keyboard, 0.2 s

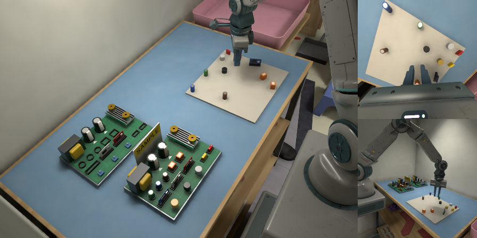R 166 683 853, 0 100 0, 3 0 100, 16. Base. Camera 774, -5 76 65, 100 6 0

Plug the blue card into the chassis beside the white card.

> d37 f6 w28 e5
